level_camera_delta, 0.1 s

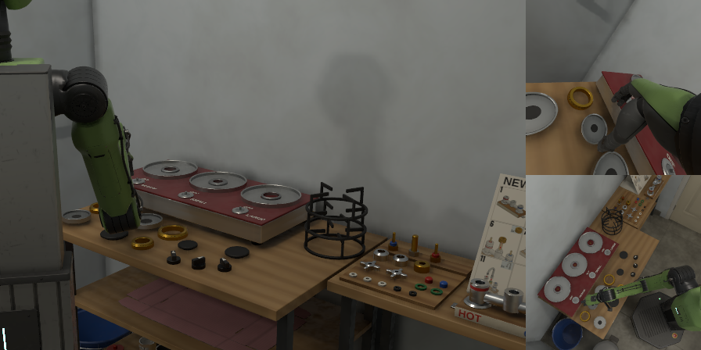R -408 661 1952, 7 99 7, -4 -7 100, 83, tips 15 -1 125, 24 97 126, 6 97 125, -10 40 65. Base. Camera 1559, 1 30 95, 100 -2 0

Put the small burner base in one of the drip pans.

R499524500499499500502t500497500i500501500m500500500r500500501 B500500500
